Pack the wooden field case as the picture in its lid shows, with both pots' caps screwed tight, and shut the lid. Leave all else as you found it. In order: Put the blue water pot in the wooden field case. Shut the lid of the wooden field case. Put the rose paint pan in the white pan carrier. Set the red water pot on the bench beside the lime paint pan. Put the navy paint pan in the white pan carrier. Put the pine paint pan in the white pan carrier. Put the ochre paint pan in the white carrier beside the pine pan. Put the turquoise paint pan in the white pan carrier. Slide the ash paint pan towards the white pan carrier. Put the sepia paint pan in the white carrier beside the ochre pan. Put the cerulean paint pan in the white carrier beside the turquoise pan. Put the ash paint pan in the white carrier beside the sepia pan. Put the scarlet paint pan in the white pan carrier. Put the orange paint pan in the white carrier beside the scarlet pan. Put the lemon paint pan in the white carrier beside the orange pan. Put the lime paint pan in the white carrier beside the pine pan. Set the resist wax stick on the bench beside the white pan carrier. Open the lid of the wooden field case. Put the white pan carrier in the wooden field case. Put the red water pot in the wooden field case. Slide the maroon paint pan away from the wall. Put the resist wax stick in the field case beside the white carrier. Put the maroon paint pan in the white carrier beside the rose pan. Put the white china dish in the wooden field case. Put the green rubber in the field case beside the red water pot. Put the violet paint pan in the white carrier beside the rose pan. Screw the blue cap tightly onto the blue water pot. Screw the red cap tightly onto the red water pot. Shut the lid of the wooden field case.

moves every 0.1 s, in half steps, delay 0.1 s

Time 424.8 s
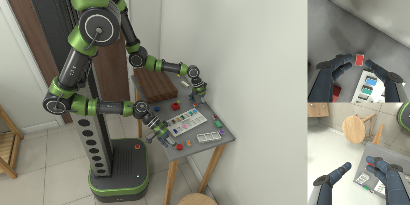C543 R527696383548587487444542571034t500474645i512525646m488525646e407631393 L578719484502600509569506427023t500521646i512480647m488480647e481644505

L498510500t500498500i500502500m500503500
Lt500499500i500501500m500501500
Lt500494499i500504499m500505499
Lt500497500i500503500m500503500
Lt500499500i500501500m500501500
Lt500496499i500503499m500503499
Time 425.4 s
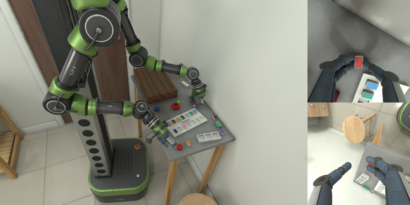C543 R527696383548587487444542571034t500474645i512525646m488525646e407631393 L578720484502600509569505427017t500517646i512483647m488484647e482644505

Lt500493497i500506498m500506498
Lt500492497m500507498
Lt500492497i500507498m500507498
hold
L498486498500506500500
L495462491498514500500
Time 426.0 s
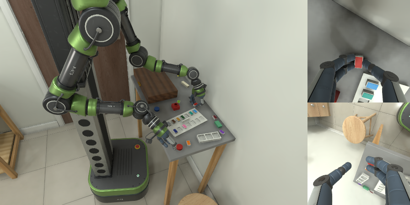C543 R527696383548587487444542571034t500474645i512525646m488525646e407631393 L578720484502600509568505427015t500516645i512484646m488485647e482644505

L493448477498530502500
L489450462498548502500
L485464448497564504500
L484476441497574504500
L484484439496576503500
